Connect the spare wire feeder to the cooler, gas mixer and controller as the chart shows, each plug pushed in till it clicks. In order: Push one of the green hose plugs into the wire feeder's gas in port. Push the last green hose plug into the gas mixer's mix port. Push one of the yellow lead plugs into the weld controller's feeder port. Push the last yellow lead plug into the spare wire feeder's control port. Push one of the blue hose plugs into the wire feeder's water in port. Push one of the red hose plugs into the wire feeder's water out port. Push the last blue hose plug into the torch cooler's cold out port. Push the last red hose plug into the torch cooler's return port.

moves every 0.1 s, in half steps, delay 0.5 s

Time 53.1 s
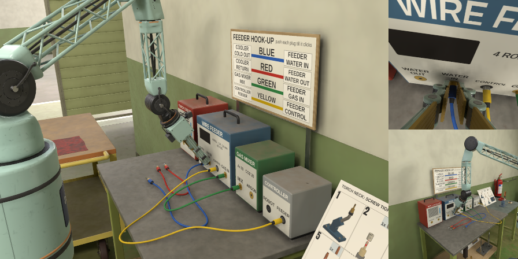C518 R500658640552583522539500408016e450471612

R493490496
R479470492
R462452490500494500500
R445444493500482500500
R445454499498470499500
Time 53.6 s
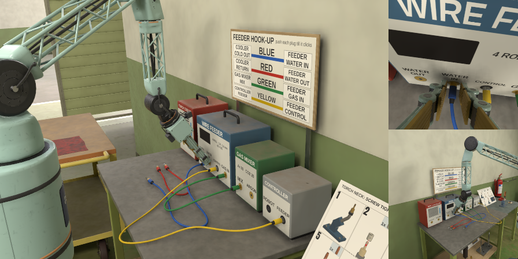C518 R500658640552582522539500408028e450471612

R451472505498458499500
R458490513500452500500
R461502516501450503500
R459504520503450504500
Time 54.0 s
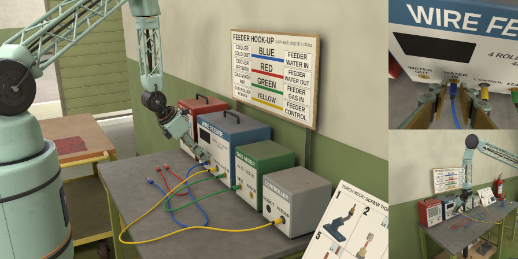C518 R496653639552582523540500409028e447466611

R460506523503450504500
R463508522503448504500
R463508522503448504500
R463506522503448504500
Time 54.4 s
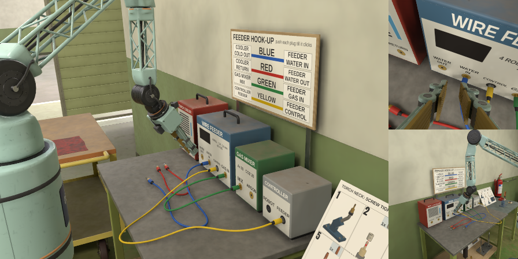C518 R485646640546582535563498422028e445459608

R462506524503448504500
R462506524503448504500
R463508524503448504500
R464510523502448505500
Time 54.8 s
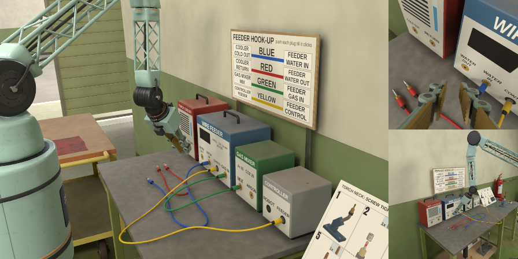C518 R477647644531582548585498448028e451459604

R465512525502448505500
R468518524503450504500
R472526524503456504500
R479532521503468504500
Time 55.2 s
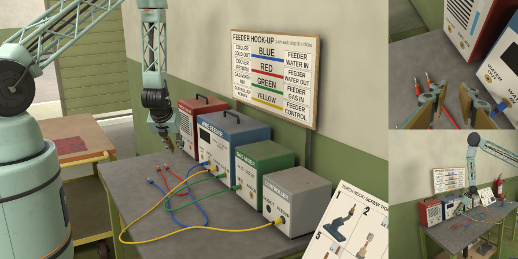C518 R469648649513582556598498481028e457461601

R485536517503482504500
R492528512501492503500
hold
hold
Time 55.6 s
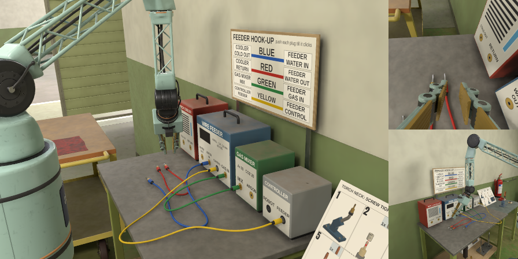C518 R461650654492582557599499516028e462463599

hold
R500502500
R499504502
R498518513
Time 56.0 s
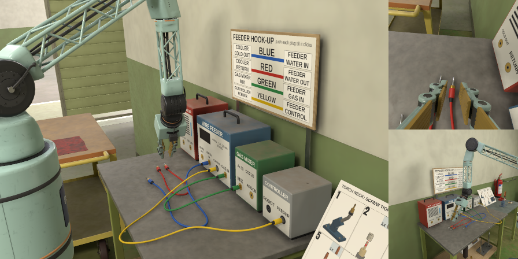C518 R458657658482581556595500531028e465471601

R496536522
R495552520502500501500
R496554507
R503548499
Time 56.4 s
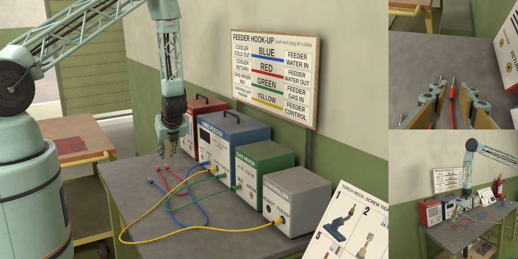C518 R458657658482581556595500531028e465471601

R501540498501502498500
R501526498
R500514500
hold
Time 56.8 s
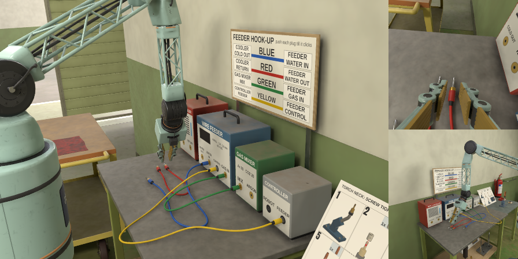C518 R457662661481581556595501531028e465478605

hold
R500500500500500500490
R500500500500500500472
hold
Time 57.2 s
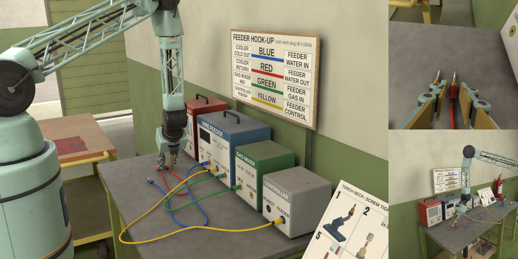C518 R457672661481580556595500531028e467486607

hold
hold
hold
hold
hold
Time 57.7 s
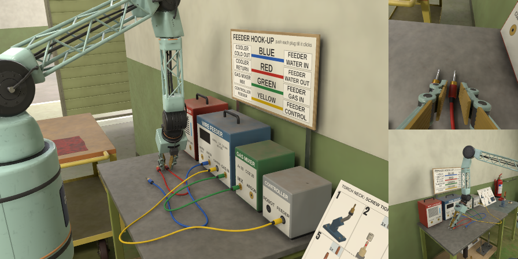C518 R457672661482580557595500531028e468487607

R501476498
R501450498500502500500
R502434496498516499500
R502438496497530501500
R503448495500540500500
R505456494500546500500
